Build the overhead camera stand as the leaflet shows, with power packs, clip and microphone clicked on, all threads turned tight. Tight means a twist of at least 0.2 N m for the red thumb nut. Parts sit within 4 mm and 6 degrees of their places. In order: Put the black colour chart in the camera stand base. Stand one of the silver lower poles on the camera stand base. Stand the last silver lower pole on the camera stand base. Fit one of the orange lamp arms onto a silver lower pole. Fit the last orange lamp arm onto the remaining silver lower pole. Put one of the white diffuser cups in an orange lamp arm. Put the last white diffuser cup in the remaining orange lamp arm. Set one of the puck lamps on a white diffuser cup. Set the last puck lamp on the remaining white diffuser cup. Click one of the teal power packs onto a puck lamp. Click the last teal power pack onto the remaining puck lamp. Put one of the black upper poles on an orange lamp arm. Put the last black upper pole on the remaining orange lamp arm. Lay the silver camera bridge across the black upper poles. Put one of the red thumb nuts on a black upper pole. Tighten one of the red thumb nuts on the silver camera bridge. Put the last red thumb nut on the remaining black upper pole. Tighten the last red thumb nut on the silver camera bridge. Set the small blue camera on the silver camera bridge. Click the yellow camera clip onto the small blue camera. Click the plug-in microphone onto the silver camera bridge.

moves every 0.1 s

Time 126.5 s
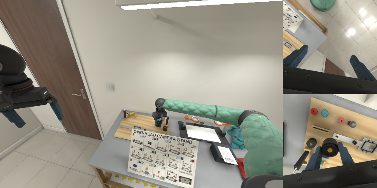C530 R541661396502600500405501470041e652593337 L408568312500600500404500471110e310538237

R556484499
R555485499
R555485499
R555485499500500499500
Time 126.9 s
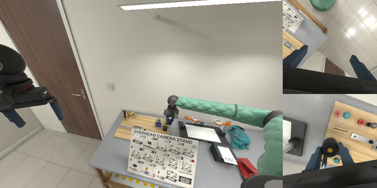C530 R565656396502600499405501470041e666583323 L408568312500600500404500471110e310538237

R556484499
R556484499
R555484498499500499500
R555484498
